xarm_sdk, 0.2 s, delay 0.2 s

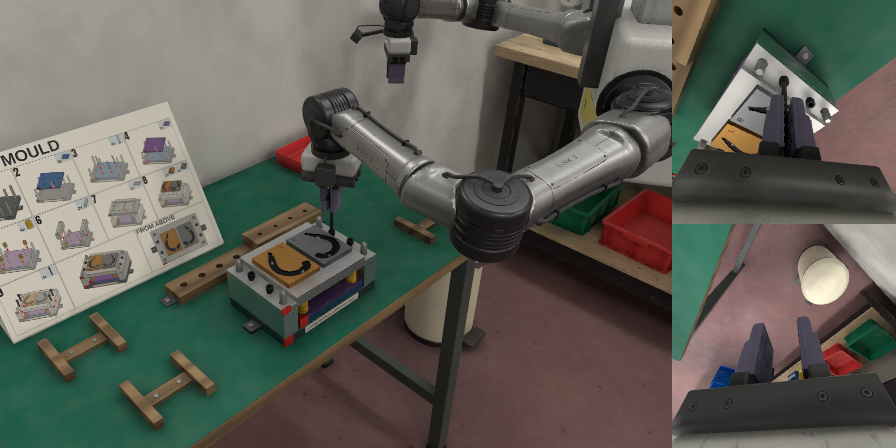R 523 -212 187, 0 1 -100, 28 -96 -1, 28. L 545 347 153, 0 0 -100, -100 3 0, 6. Base. Camera 312 1279 754, 19 -80 -56, -97 -24 1
right.set_servo_cartesian([522.5, -212.5, 186.7, -179.7, -0.1, 16.0])
right.set_gripper_position(251)
left.set_servo_cartesian([545.3, 346.8, 152.6, 179.8, -0.2, -91.8])
left.set_gripper_position(51)
base.move(0.0, 0.0, 0.0)

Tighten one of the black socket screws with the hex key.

left.set_servo_cartesian([545.2, 346.9, 152.7, 179.8, -0.3, -145.8])
left.set_gripper_position(0)
base.move(-0.1, 0.0, 0.0)
